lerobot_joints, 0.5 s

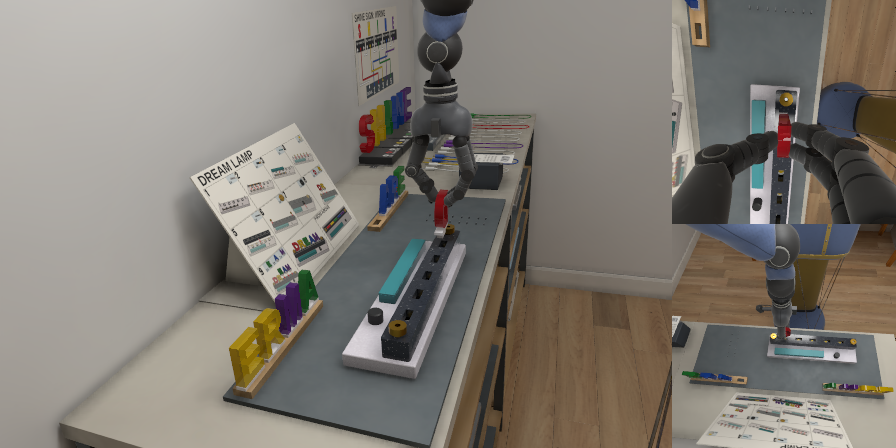R joints 120 30 -123 131 -61 9 6, 568 -118 1034, -1 0 -100, -100 1 1, 10, tips 0 -17 176, 15 15 178, -15 16 177. Torso joints 753. Base. Camera 372 836 1392, 37 -84 -39, -92 -37 -9
{"j1.pos": 119.9, "j2.pos": 30.4, "j3.pos": -123.0, "j4.pos": 130.7, "j5.pos": -61.4, "j6.pos": 9.1, "j7.pos": 5.7, "grip.pos": 7, "thumb_x.pos": 0.0, "thumb_y.pos": -17.0, "thumb_z.pos": 175.8, "index_x.pos": 15.2, "index_y.pos": 15.5, "index_z.pos": 177.7, "middle_x.pos": -15.2, "middle_y.pos": 16.1, "middle_z.pos": 177.4, "t1.pos": 753.3, "forward.pos": 0.0, "left.pos": 0.0, "turn_left.pos": 0.0}

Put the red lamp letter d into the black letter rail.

{"j1.pos": 119.5, "j2.pos": 30.4, "j3.pos": -123.0, "j4.pos": 130.7, "j5.pos": -61.2, "j6.pos": 8.7, "j7.pos": 5.4, "grip.pos": 0, "thumb_x.pos": 0.0, "thumb_y.pos": -0.2, "thumb_z.pos": 168.5, "index_x.pos": 15.2, "index_y.pos": 2.0, "index_z.pos": 172.3, "middle_x.pos": -15.2, "middle_y.pos": 2.4, "middle_z.pos": 172.3, "t1.pos": 753.3, "forward.pos": 0.0, "left.pos": 0.1, "turn_left.pos": 0.0}
